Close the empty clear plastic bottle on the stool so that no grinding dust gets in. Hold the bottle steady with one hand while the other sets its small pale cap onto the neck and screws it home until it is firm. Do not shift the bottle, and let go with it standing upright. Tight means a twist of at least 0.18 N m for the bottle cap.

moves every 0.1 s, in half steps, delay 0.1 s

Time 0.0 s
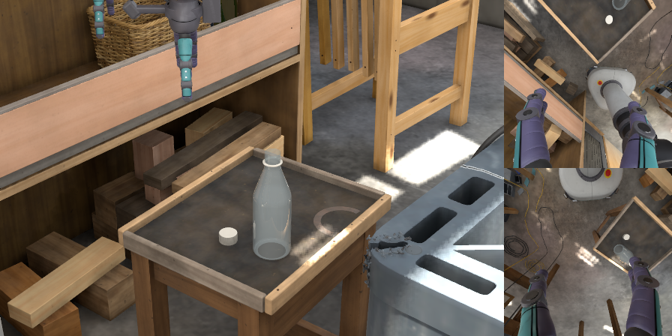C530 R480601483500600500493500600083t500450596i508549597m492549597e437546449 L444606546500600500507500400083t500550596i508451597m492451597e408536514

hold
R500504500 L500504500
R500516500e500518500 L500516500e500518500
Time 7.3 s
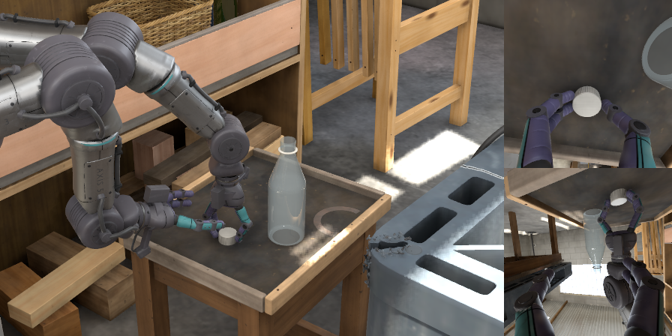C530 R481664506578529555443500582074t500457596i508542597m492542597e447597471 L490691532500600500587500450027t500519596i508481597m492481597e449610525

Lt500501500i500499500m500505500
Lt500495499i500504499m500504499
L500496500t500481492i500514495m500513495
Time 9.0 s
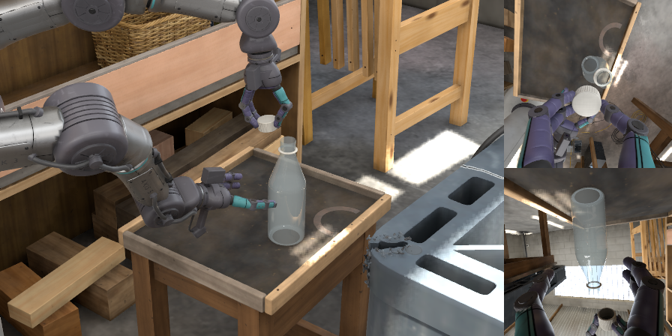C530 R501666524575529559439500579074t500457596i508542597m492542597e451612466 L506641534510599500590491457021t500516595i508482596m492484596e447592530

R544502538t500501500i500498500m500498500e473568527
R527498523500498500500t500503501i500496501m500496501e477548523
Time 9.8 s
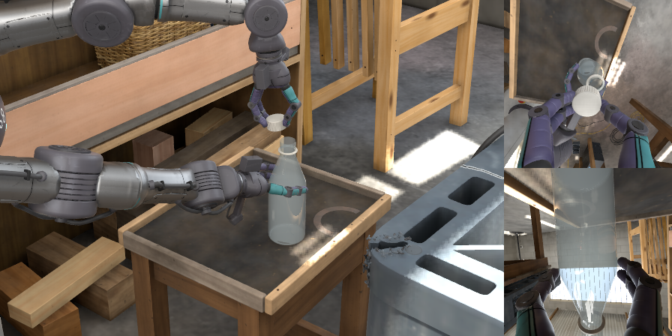C530 R512667534574530560437500577064t500462597i508537597m492537597e442633475 L508641534511599500590490457021t500516595i508482596m492484596e448596531

Rt500506500i500494500m500494500
Rt500507500i500491500m500491500
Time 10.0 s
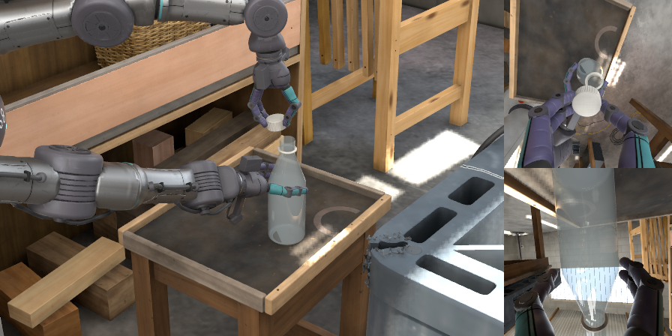C530 R512667534574530560437500578066t500461596i508538597m492538597e442633475 L508641534511599500590490457021t500516595i508482596m492484596e448596531

Rt500509500i500490500m500490500
Rt500507500i500495500m500495500
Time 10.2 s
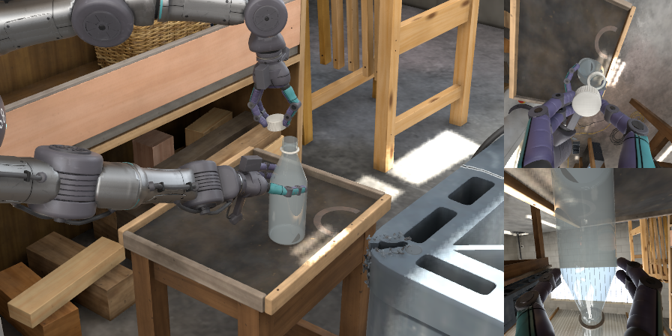C530 R512667534574530560437500578057t500466596i508534597m492534597e442633475 L508641534511599500590490457021t500516595i508482596m492484596e448596531

Rt500496500i500499500m500499500
Rt500509499i500488499m500491499
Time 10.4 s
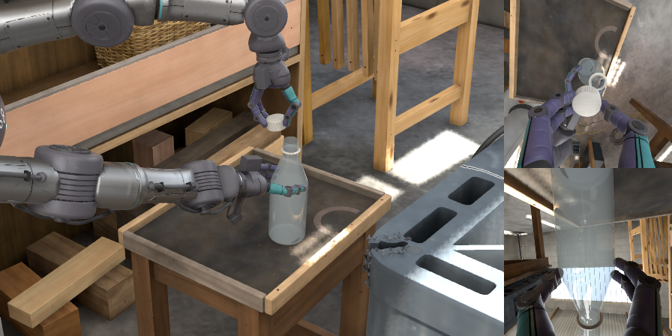C530 R512667534574530560437500578052t500468596i508532597m492529597e442633475 L508641534511599500590490457021t500516595i508482596m492484596e448596531

Rt500524496i500478497m500480497
Rt500535489i500472494m500474493
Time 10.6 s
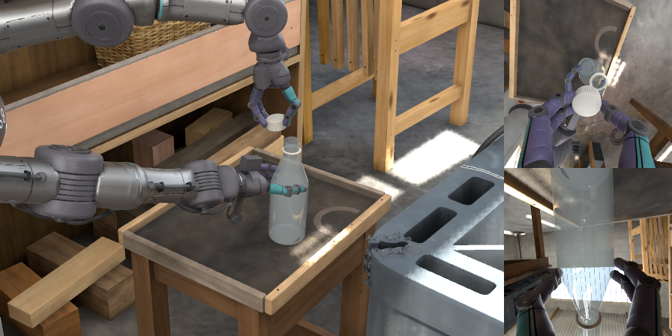C530 R512667534574530560437500578052t500466597i508531597m492528597e442633475 L508641534511599500590490457021t500516595i508482596m492484596e448596531

R500500500500500498500
R498500500t500535487i500471492m500474492
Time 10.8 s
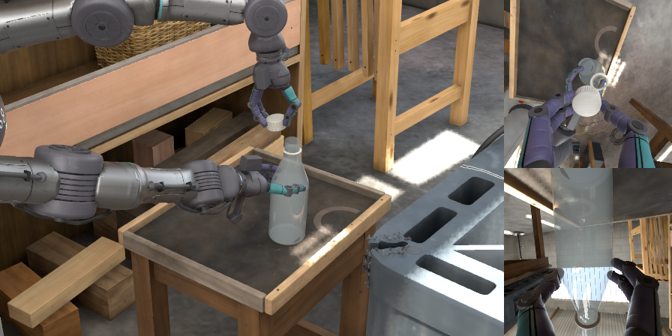C530 R512667534574530560437500578048t500468596i508530597m492525597e442633475 L508641534511599500590490457021t500516595i508482596m492484596e448596531

R494498502500500496500t500530490i500473493m500477493
R492498500500500492500t500526493i500476495m500479495
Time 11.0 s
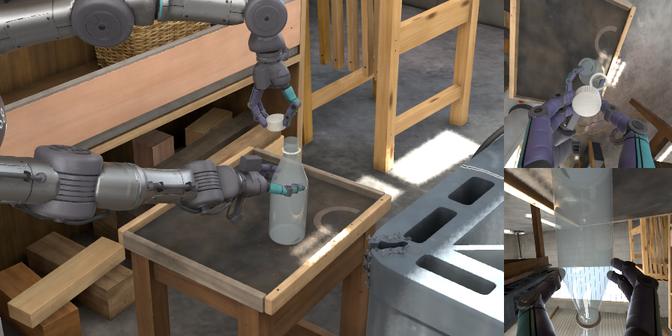C530 R512667534574529560437501578046t500470596i508529597m492525597e442633474 L508641534511599500590490457021t500516595i508482596m492484596e448596531

R492498498500500492500t500523495i500478496m500481496
R492498500500500492500t500521496i500480497m500483497
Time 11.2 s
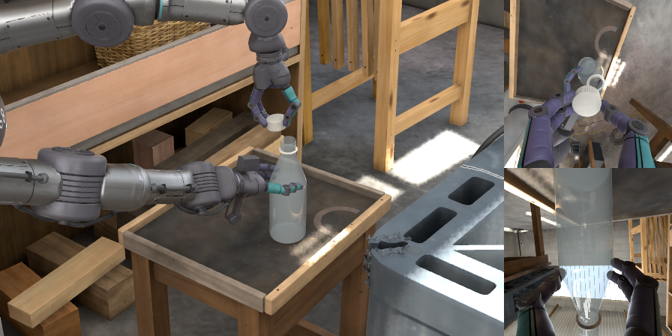C530 R511667534575527560437502578046t500470596i508529597m492525597e443632472 L508641534511599500590490457021t500516595i508482596m492484596e448596531

R492498500500500492500t500519497i500481497m500484497
R494500500500500494500i500482497m500485497
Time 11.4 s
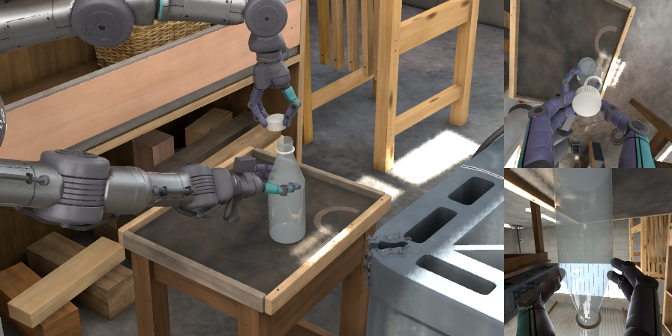C530 R511667534576525560437504578046t500470596i508529597m492525597e444632471 L508641534511599500590490457021t500516595i508482596m492484596e448596531

Rm500484497
Rt500520496i500481497
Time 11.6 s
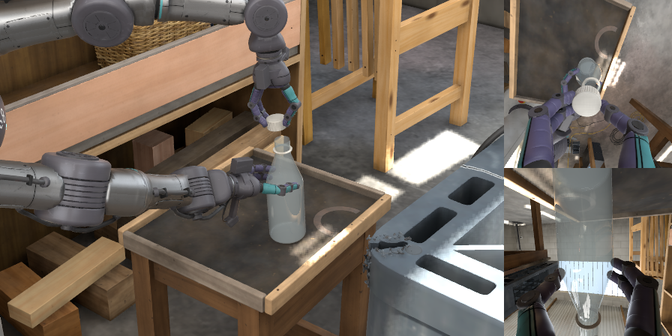C530 R510667534576523560437505578047t500469596i508529597m492525597e445633470 L508641534511599500590490457021t500516595i508482596m492484596e448596531

hold
hold
L504510496502500498500
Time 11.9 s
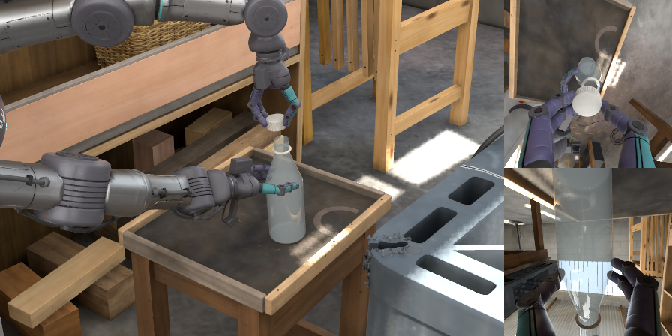C530 R510667534576523560437506578047t500469596i508529597m492525597e445633470 L508641534511599500590490457021t500516595i508482596m492484596e448596531

L508520492504500496500
L508524494
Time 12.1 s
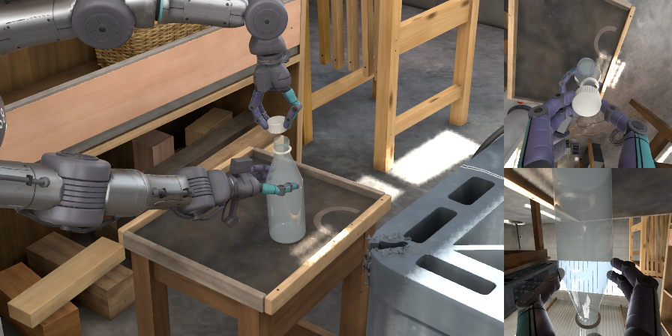C530 R510667534576523560437506578047t500469596i508529597m492525597e445633470 L509642534512599501590490457021t500516595i508482596m492484596e448597531

L504522498
L502518500500498498500
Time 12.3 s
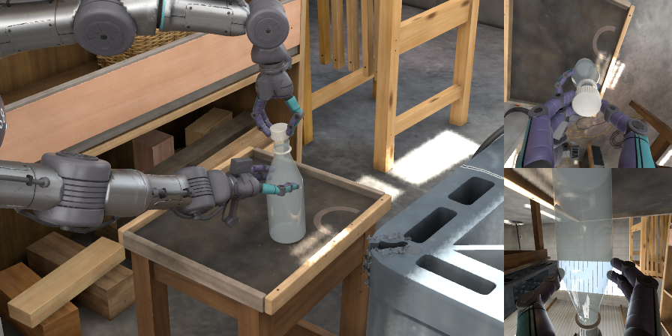C530 R510667534576523560437506578047t500469596i508529597m492525597e445633470 L510645533513599502590489457021t500516595i508482596m492484596e449599531

L500514500
L500510500
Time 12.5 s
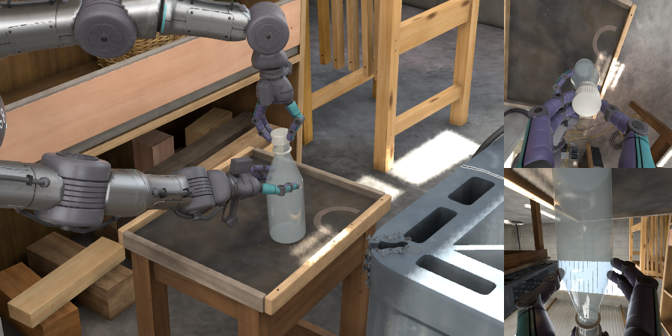C530 R510667534576523560437506578047t500469596i508529597m492525597e445633470 L510647533513599502590489458021t500516595i508482596m492484596e449600531

L500508500
hold
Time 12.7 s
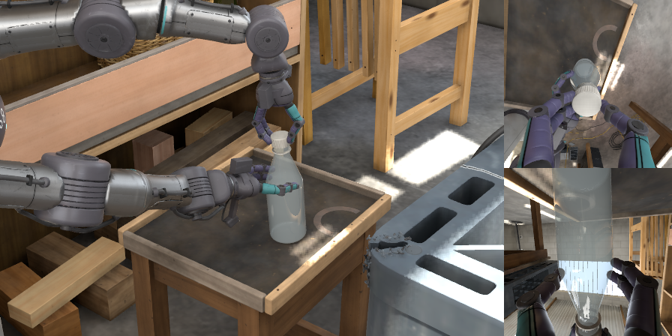C530 R510667534576523560437506578047t500469596i508529597m492525597e445633470 L510648533513599502590489458021t500516595i508482596m492484596e449600530

R500498500
hold
hold
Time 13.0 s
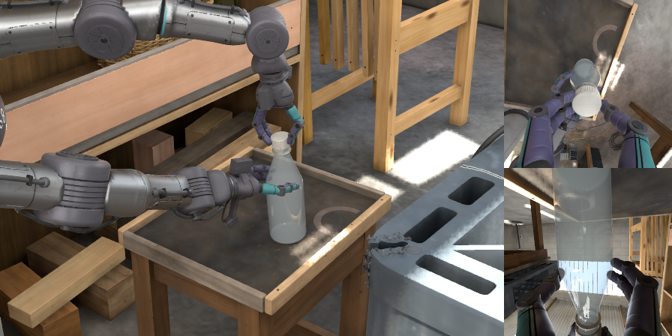C530 R510667534576523560437506578047t500469596i508529597m492525597e445633470 L510648533513599502590489458021t500516595i508482596m492484596e449600530

L500502500504524500500t500477488i500523490m500520491
L500502500510568503500
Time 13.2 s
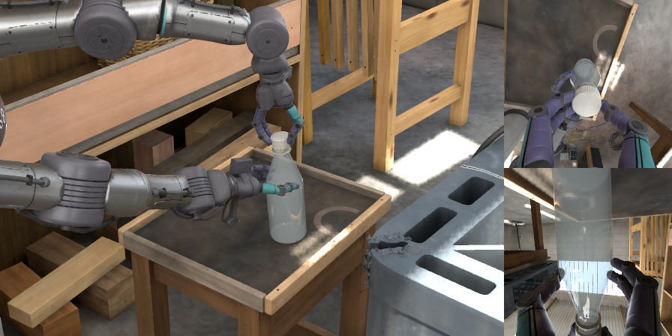C530 R510667534576523560437506578047t500469596i508529597m492525597e445633470 L510648533513599502589489456021t500516595i508482596m492484596e449600530

L500502500512598503500t500474485i500525488m500522490
Rt500520497i500483497m500486497 L498502498514608503500t500472484i500525488
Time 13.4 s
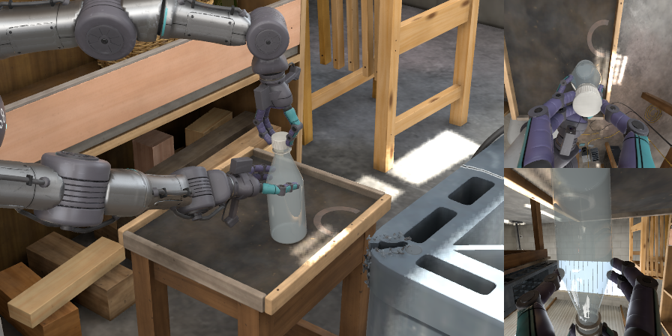C530 R510667534577523560437506578047t500469596i508529597m492525597e445633470 L510648533513599502572492431021t500516595i508483596m492485596e449601531

L498502498514608501500m500522490
L500504500514610501500t500471482i500526487m500523489
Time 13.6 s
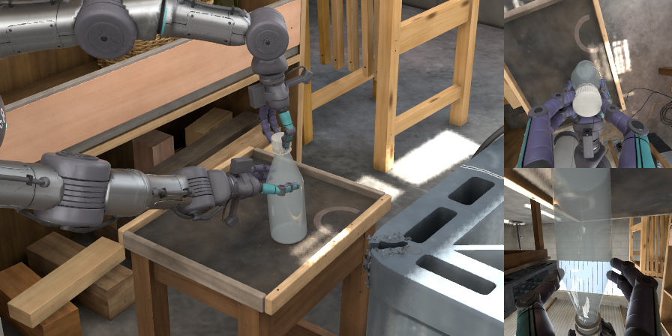C530 R510667534577523560437506578047t500469596i508529597m492525597e445633470 L510649533513599503540497408021t500516595i508483596m492485596e449601531

Rt500519497i500484497m500487497 L500504500514610503500
L500502500514610503500
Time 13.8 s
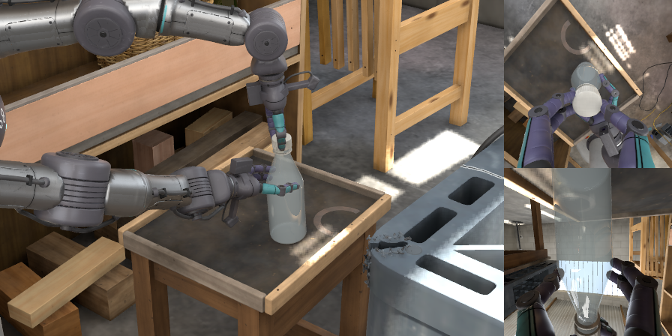C530 R510667534577523560437506578047t500469596i508529597m492525597e445633470 L510649533513599503501503400021t500516595i508483596m492485596e449600531

L498502500514610503500
Ri500485498 L498504500514610503500
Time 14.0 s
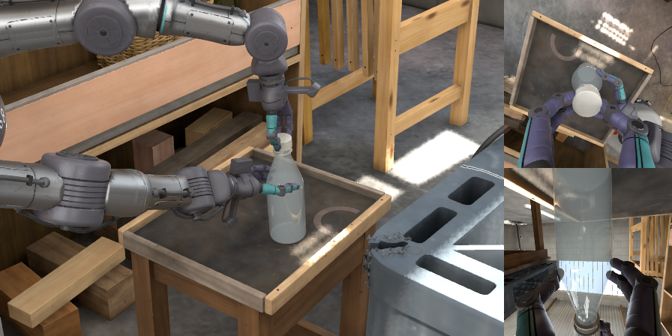C530 R510667534577523560437505578047t500468596i508529597m492524597e445633470 L510649533513599503462508408021t500516595i508483596m492485596e449600532

L500504500514608503500
L500504502514608503500
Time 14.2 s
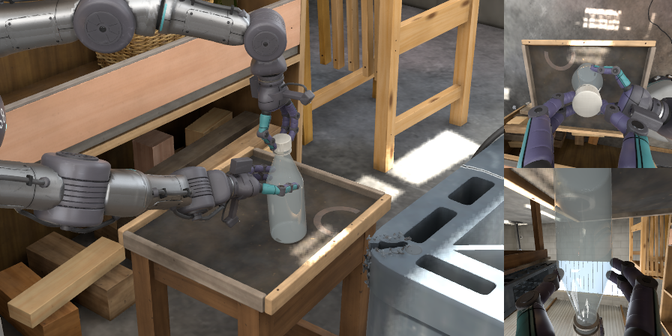C530 R510667534576523560437505578047t500468596i508529597m492524597e445633470 L510649533513599503429511430021t500516595i508483596m492485596e449599532

L500502502514610503500
L500502500514610503500
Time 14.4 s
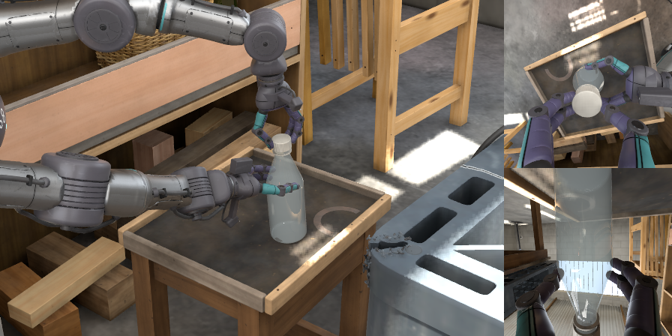C530 R510667534576523560437505578047t500468596i508529597m492524597e445633470 L510649533514599503412513455021t500516595i508483596m492485596e449599533

L500504500514610503500
L500504502514610503500
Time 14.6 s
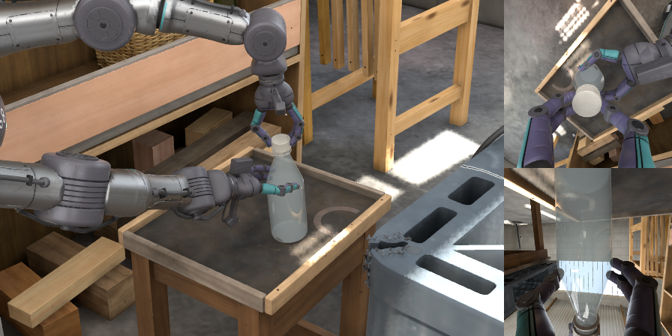C530 R510667534576523560437505578047t500468596i508529597m492524597e445633470 L510649533514599502401513504021t500516595i508483596m492485596e449599533

L500504502514608503500
L500504500514608503500
